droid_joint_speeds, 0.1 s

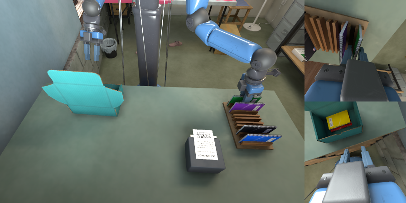R joints -10 -44 132 -7 -53 12, 295 -201 980, 57 0 -82, 0 -100 0, 38. L joints 46 9 85 -9 -87 -126, 355 558 913, -4 20 -98, -98 -18 0, 23. Torso joints 834. Base. Camera 861 214 1455, -60 -11 -80, -19 98 1

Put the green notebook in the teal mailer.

[0.00, 0.00, 0.00, 0.00, 0.00, 0.00, 0.60, 0.00, 0.00, 0.00, 0.00, 0.00, 0.00, 0.92, 0.000, 0.000, 0.000, 0.00]
